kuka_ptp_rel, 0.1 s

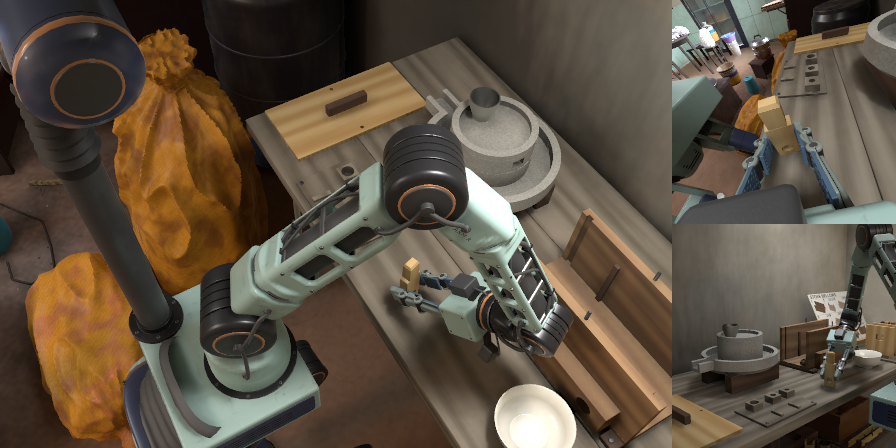R joints 23 37 -10 116 38 81 -165, 335 -3 51, -24 79 -56, 96 28 -2, 35. Torso joints 239. Base. Camera -54 -475 1070, 27 52 -81, 87 -49 -2

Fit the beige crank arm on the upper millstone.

PTP_REL {A1 -1.41, A2 -3.58, A3 -0.50, A4 0.87, A5 -0.78, A6 -1.07, A7 2.55}
GRIP(25.8)
